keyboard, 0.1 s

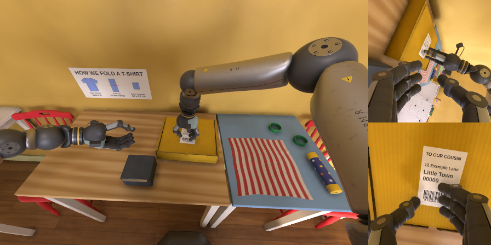R 8 530 428, -6 99 9, 99 5 9, 30, tips 0 -25 145, 23 22 147, 0 23 146, -23 23 147. L -212 429 350, 84 40 38, 32 -91 26, 25, tips 0 23 145, 23 -21 146, 0 -21 147, -23 -21 147. Base. Head 2 46. Camera 633, 0 72 69, 100 0 0

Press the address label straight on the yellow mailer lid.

R> a1 r1 w1 k1 e2 j2
